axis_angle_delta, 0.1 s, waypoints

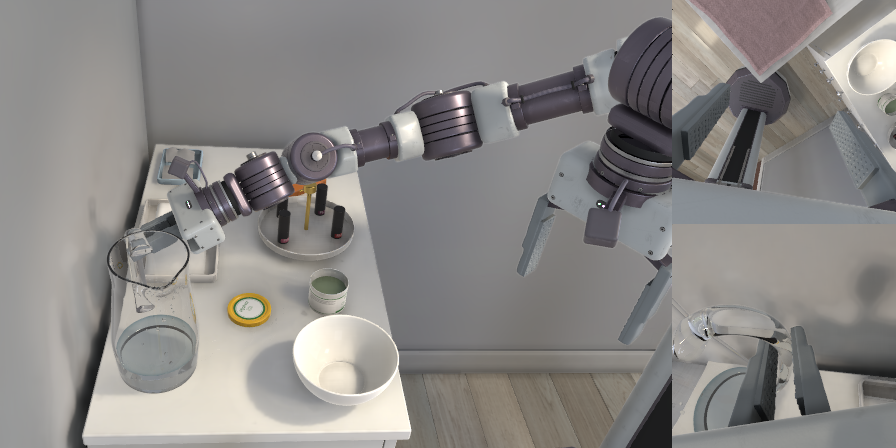R 714 -650 140, 87 -30 -38, -32 -95 2, 15. L 504 -102 363, 0 0 -100, 0 -100 0, 104. Camera 1019 55 771, -58 -55 -60, -74 66 10

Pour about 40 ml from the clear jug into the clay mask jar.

right position: 0.1 0.1 -0.2; rotation: -0.61 0.79 0.02 1.2; gripper: 4.2
left position: 0.0 0.0 0.0; rotation: -0.82 -0.55 0.14 0.1
